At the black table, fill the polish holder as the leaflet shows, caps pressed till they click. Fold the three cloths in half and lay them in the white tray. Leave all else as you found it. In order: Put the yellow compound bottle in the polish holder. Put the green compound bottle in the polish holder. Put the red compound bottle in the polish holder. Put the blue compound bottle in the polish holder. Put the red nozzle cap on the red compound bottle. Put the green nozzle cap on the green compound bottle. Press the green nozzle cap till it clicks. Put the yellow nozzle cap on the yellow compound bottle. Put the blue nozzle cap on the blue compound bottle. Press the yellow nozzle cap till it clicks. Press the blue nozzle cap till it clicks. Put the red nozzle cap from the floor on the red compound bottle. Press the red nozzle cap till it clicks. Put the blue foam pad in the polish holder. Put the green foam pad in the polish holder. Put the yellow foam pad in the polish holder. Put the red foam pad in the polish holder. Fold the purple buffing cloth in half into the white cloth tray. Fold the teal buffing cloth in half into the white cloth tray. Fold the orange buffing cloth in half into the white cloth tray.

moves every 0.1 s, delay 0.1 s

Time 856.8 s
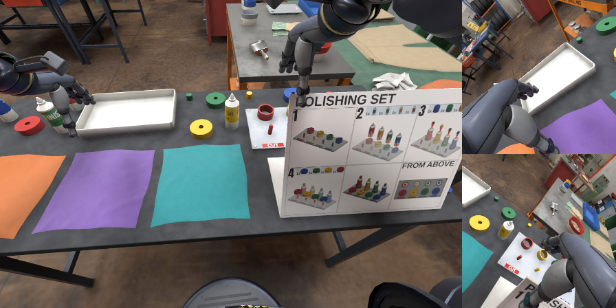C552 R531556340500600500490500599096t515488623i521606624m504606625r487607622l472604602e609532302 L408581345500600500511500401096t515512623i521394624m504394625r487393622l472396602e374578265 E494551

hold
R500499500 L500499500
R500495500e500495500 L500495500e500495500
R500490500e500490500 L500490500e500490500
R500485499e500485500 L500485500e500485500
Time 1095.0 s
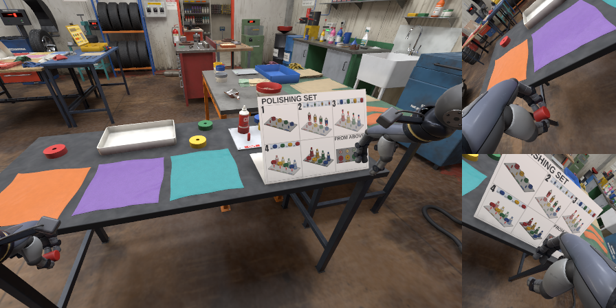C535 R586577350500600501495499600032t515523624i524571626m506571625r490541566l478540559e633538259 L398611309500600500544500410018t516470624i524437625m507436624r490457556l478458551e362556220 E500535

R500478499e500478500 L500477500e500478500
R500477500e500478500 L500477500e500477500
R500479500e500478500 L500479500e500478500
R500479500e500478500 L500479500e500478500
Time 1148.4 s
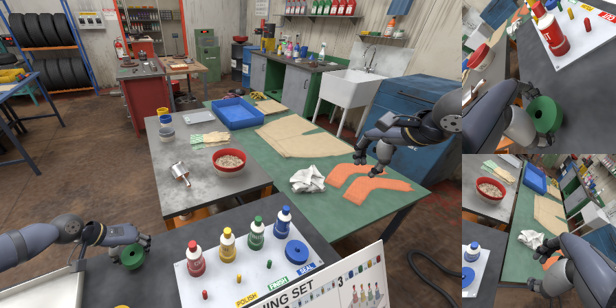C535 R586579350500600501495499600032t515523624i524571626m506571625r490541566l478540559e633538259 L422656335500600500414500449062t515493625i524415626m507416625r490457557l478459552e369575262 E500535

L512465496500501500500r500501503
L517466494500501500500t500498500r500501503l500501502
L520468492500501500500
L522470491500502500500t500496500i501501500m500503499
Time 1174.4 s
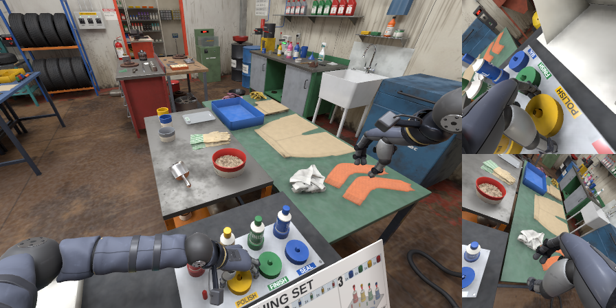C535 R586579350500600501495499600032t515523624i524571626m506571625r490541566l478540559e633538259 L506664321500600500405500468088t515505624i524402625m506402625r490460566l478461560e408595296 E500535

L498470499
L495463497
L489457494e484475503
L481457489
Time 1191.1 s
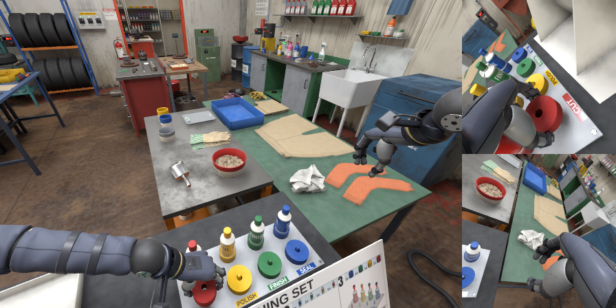C535 R586579350500600501495499600032t515523624i524571626m506571625r490541566l478540560e633538259 L482654310500600499405500469061t515491625i524415626m507415625r490459560l479460554e387572290 E500535

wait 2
L500501500
L500503500
L500503500
L500503500
L499504500
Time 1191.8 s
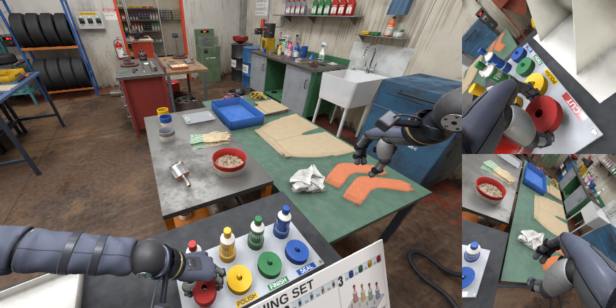C535 R586579350500600501495499600032t515523624i524571626m506571625r490541566l478540560e633538259 L482655310500600500405500469061t515491625i524415626m507415625r490459560l479460554e387573290 E500535

L499504499
L500503500
L500503500
hold
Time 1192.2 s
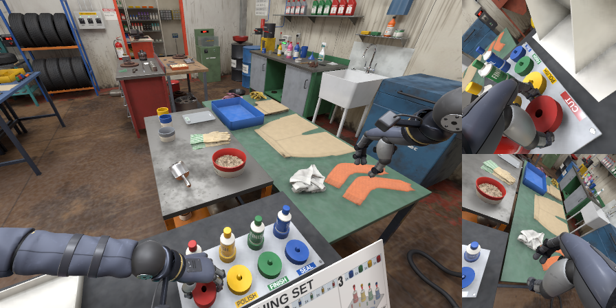C535 R586579350500600501495499600032t515523624i524571626m506571625r490541566l478540560e633538259 L481657310500600499405500469061t515491625i524415626m507415625r490459560l479460554e387574290 E500535

hold
hold
L500501500
L500503500
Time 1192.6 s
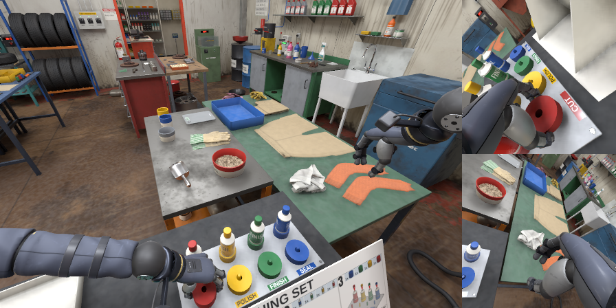C535 R586579350500600501495499600032t515523624i524571626m506571625r490541566l478540560e633538259 L481657310500600499405500469061t515491625i524415626m507415625r490459560l479460554e387574290 E500535

L500505500
L500505500
L501505500
L501505500
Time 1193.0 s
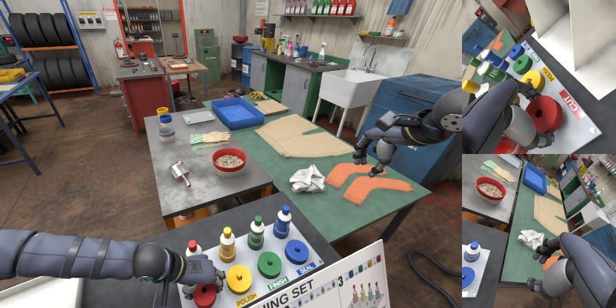C535 R586579350500600501495499600032t515523624i524571626m506571625r490541566l478540560e633538259 L481659310500600500405500469061t515491625i524415626m507416625r490459560l479460554e388575290 E500535

L500505500t501495500
L500505500
L500505500
L500505500t501496500l500500501
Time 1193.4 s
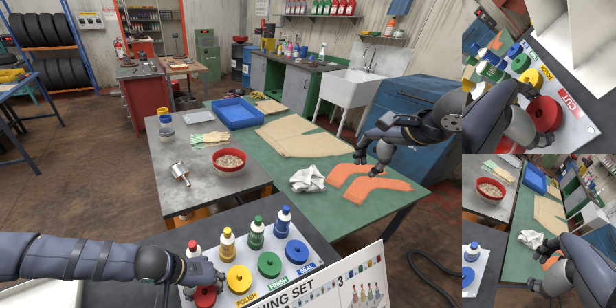C535 R586579350500600501495499600032t515523624i524571626m506571625r490541566l478540560e633538259 L481662310500600499405500469061t516492625i524416626m507416625r490459560l479460554e388577290 E500535

L500505500i500502500r500500501
L500505500
L500504500
Lt500496500
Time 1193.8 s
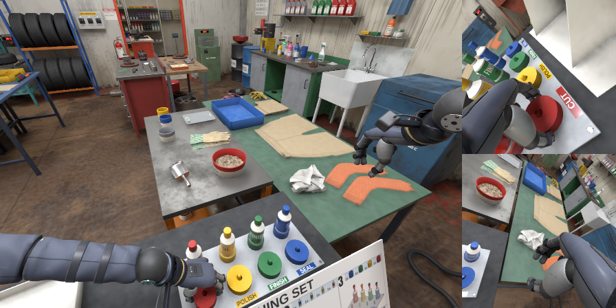C535 R586579350500600501495499600032t515523624i524571626m506571625r490541566l478540560e633538259 L481664310500600499405500469061t516492625i524416626m507416625r490458561l479460555e389578290 E500535

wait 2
Lt500498500i500501500
Lt501500500i500501500m500501500
Lt500502500i500498500m500498500
Lt500503500i500497500m500497500
Lt500504500i500496500m500495500
Lt500507500i500492500m500491500r500500501l500500501
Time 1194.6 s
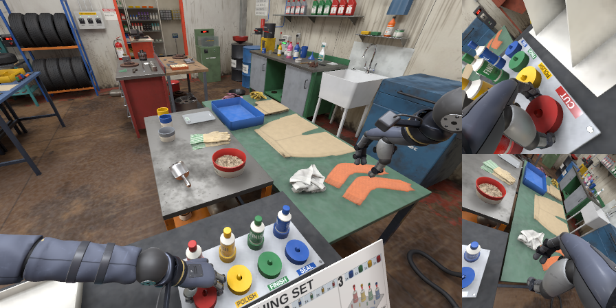C535 R586579350500600501495499600032t515523624i524571626m506571625r490541566l478540560e633538259 L481664310500600500405500469065t516494625i524414626m507414625r490458561l479460555e389578290 E500535

Lt499510500i500489500m500489500r500501503l500500502
hold
Lr500501503l500500502
hold
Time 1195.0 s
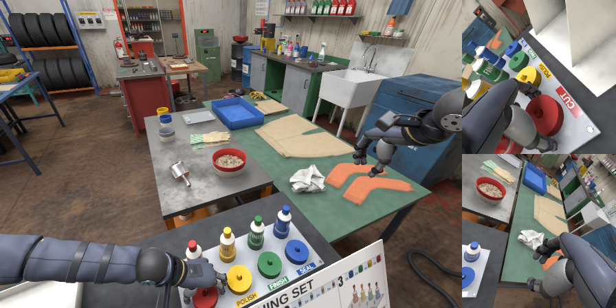C535 R586579350500600501495499600032t515523624i524571626m506571625r490541566l478540560e633538259 L481664310500600500405500469086t515504625i524402626m507403625r490459564l478460557e389578290 E500535

Lr500500502
Ll500501501
hold
hold
Ll501500501
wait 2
L500493500
L500484500
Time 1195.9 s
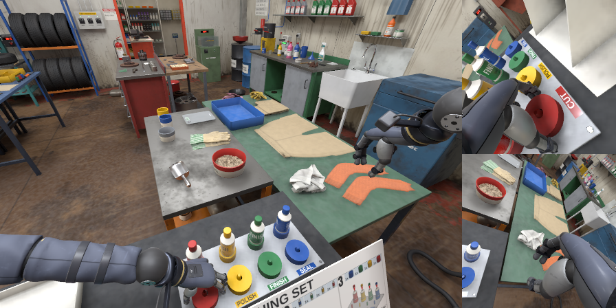C535 R586579350500600501495499600032t515523624i524571626m506571625r490541566l478540560e633538259 L481664310500600500405500469088t515505625i524401626m507402625r490460566l479461560e389578290 E500535

L500475500
L500468499
L499462498e493474500
L497459498
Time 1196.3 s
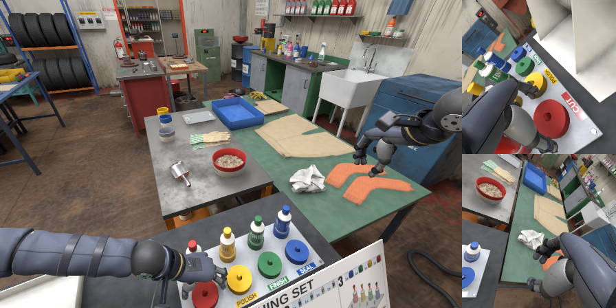C535 R586579350500600501495499600032t515523624i524571626m506571625r490541566l478540560e633538259 L481654310500600500405500469088t515505625i524401626m507402625r490460566l479461560e387573290 E500535

L496458497
L496457497
L496457499500499500500
L495458501500498500500
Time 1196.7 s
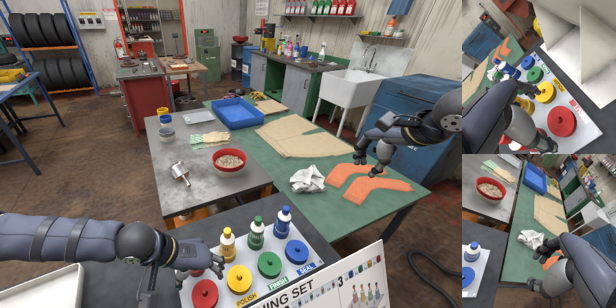C535 R586579350500600501495499600032t515523624i524571626m506571625r490541566l478540560e633538259 L480636309500600500405500469088t515505625i524401626m507402625r490460566l479461560e383561288 E500535

L492461507500494500500e492476490
L490464513500489500500e492480489
L488470517499486500500
L488476519499485500500
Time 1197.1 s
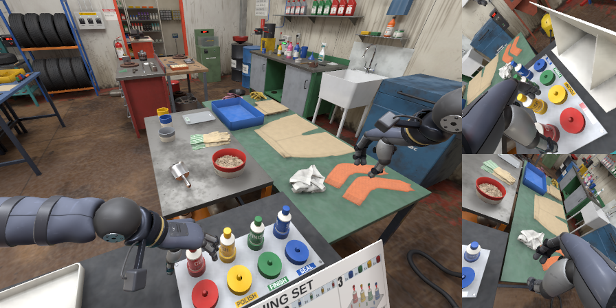C535 R586579350500600501495499600032t515523624i524571626m506571625r490541566l478540560e633538259 L477619312500600500408501460088t515505625i524401626m507402625r490460566l479461560e379552283 E500535

L488479521500485500500
L488481521500485500500
L488481521500485501500
L488481520500485501500
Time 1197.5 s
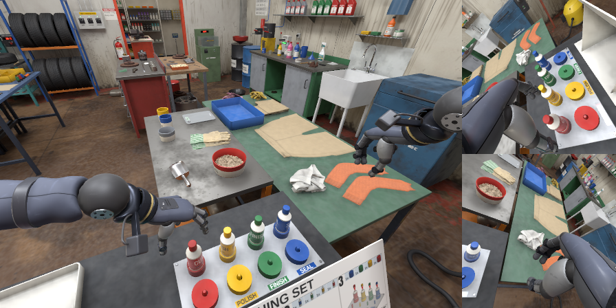C535 R586578350500600501495499600032t515523624i524571626m506571625r490541566l478540560e633538259 L471609321501600500420500441088t515505625i524401626m507402625r490460566l479461560e377548280 E500535

L488481520501485500500
L488481520501485500500
L488481520500485500500e502489500
L488481520500485500500
